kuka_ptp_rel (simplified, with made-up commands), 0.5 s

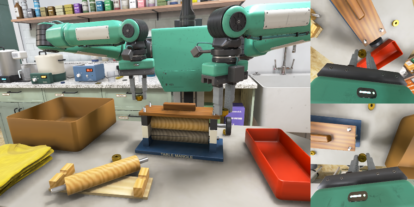R joints 106 43 -94 121 -77 90 -111, 466 -151 157, -1 0 -100, 16 -99 0, 25. L joints 105 30 -98 96 -77 88 103, 594 106 155, -1 0 -100, -62 79 1, 25. Torso joints 605. Base. Camera 1138 32 334, -94 -18 -29, -17 98 -5

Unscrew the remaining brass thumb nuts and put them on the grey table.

R: PTP_REL {A1 -1.88, A2 7.80, A3 -5.00, A4 6.63, A5 -5.21, A6 -3.55, A7 51.40}
R: GRIP(20.2)
L: PTP_REL {A1 -5.81, A2 0.76, A3 0.31, A4 -4.38, A5 -4.81, A6 -1.55, A7 -60.69}
L: GRIP(20.9)
